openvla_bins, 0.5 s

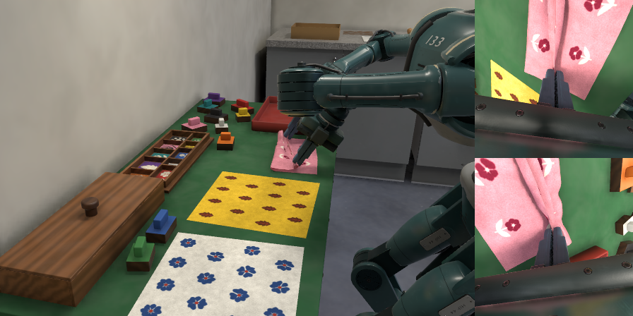R 154 -72 1332, -52 77 37, -85 -51 -14, 2. L 159 4 1159, -50 75 43, 85 53 7, 2. Base. Camera 490, 0 -92 -40

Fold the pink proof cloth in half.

129 128 128 128 127 130 0 129 129 129 128 127 130 13 128 128 128
